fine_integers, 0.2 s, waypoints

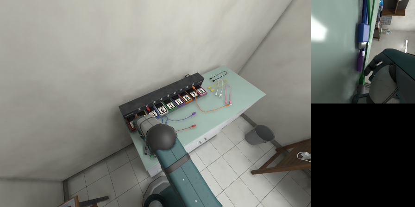R 28 367 1, -51 -56 -65, 72 -69 4, 13, tips 15 27 106, 17 68 108, 6 44 74. Base. Head 60 55. Camera -24 235 784, 29 50 -82, 87 -50 0
2758,36746,103,23724,9829,-10712,1345,1529,2722,10595,1715,6763,10756,632,4372,7429,0,0,0,10489,9597

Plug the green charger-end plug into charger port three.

2752,36732,-125,23712,9862,-10807,1023,1747,2575,10613,1883,5828,10762,605,4341,7416,-7,0,12,10487,9596
